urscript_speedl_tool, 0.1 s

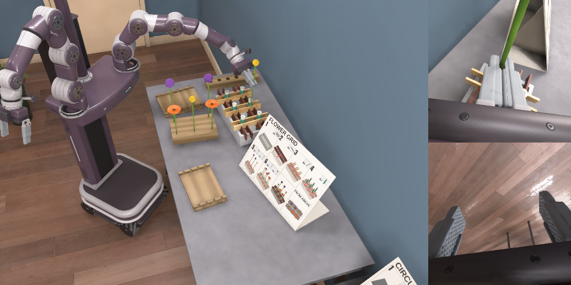R -745 1047 1031, -14 94 -33, 93 0 -38, 94. L 186 1161 1497, 54 51 -68, -78 -2 -63, 5. Base. Camera 1442, 0 72 69, 100 0 0

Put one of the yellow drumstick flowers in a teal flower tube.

speedl(in_tool([0.000, 0.000, 0.000, 0.00, 0.00, 0.00]), a=5) # right
rq_move(0) # right
speedl(in_tool([0.048, -0.027, 0.115, 0.00, 0.00, 0.00]), a=5) # left
rq_move(239) # left
set_base([0.000, 0.000, 0.00])
